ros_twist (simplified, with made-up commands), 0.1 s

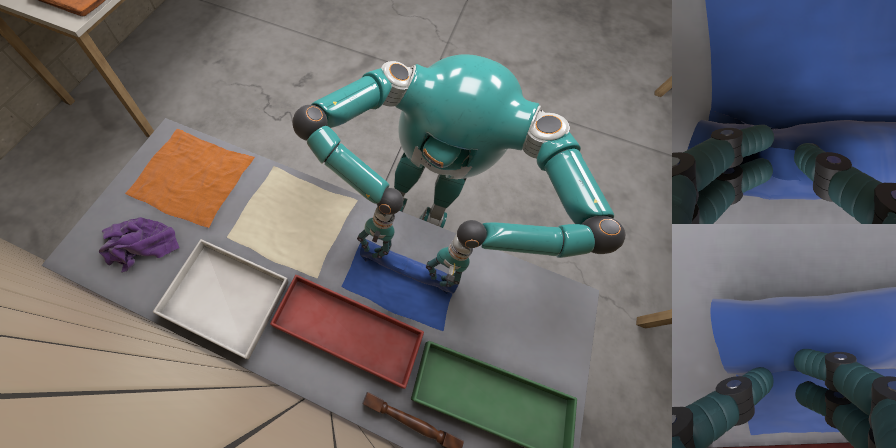R 507 -101 60, 26 0 -97, 0 100 0, 13, tips 0 -15 145, 12 14 147, -12 15 147. L 507 125 60, 25 0 -97, -1 -100 0, 13, tips 0 15 145, 12 -15 147, -12 -14 146. Base. Camera 922 -72 1116, -39 -15 -91, -40 92 2

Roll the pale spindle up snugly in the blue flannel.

right_twist: {linear: {x: 0.001, y: 0.000, z: -0.012}, angular: {x: 0.00, y: 0.00, z: 0.00}}
right_gripper: {position: 0.013}
right_thumb: {thumb_x: 0.000, thumb_y: 0.000, thumb_z: 0.000}
right_index: {index_x: 0.000, index_y: 0.000, index_z: 0.000}
right_middle: {middle_x: 0.000, middle_y: 0.000, middle_z: 0.000}
left_twist: {linear: {x: 0.000, y: 0.000, z: 0.000}, angular: {x: 0.00, y: 0.00, z: 0.00}}
left_gripper: {position: 0.013}
left_thumb: {thumb_x: 0.000, thumb_y: 0.000, thumb_z: 0.000}
left_index: {index_x: 0.000, index_y: 0.000, index_z: 0.000}
left_middle: {middle_x: 0.000, middle_y: 0.000, middle_z: 0.000}
cmd_vel: {linear: {x: 0.000, y: 0.000}, angular: {z: 0.00}}
